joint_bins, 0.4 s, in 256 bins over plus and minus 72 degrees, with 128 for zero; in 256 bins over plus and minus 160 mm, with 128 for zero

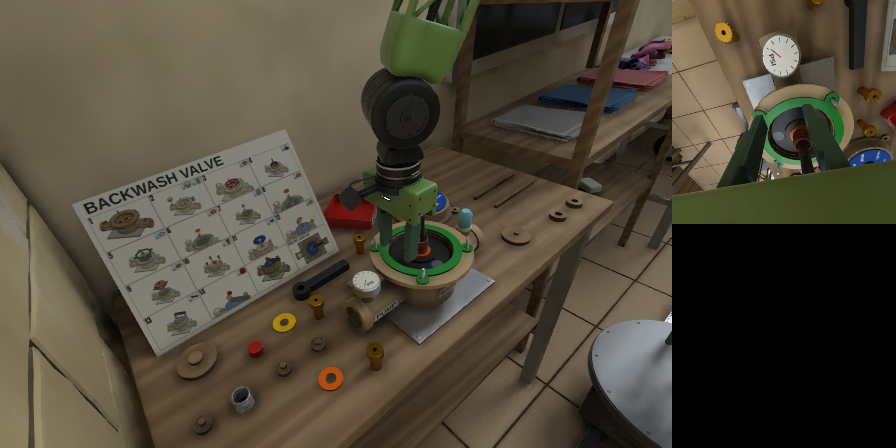R joints -7 55 104 1 20 -31, 852 102 139, 0 0 -100, 61 -79 0, 47. Torso joints 861. Base. Camera 911 567 529, 7 -82 -57, -99 -1 -11

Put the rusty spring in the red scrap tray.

134 128 139 128 118 122 115 128 128 128 128
